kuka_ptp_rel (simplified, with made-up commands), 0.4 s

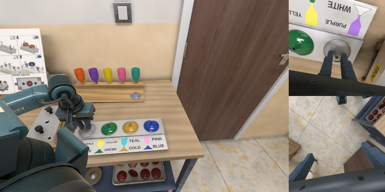R joints -23 134 51 102 -47 97 -137, 378 -247 333, 0 0 -100, 0 100 0, 110. L joints 113 119 -116 140 -109 92 -119, 234 431 43, 11 10 -99, -63 77 1, 18. Torso joints 361. Base. Head 35 38. Camera 100 49 452, 65 45 -61, 57 -82 0

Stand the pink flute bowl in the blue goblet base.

L: PTP_REL {A1 0.61, A2 0.02, A3 0.23, A4 0.03, A5 0.39, A6 0.71, A7 -0.09}
L: GRIP(25.7)
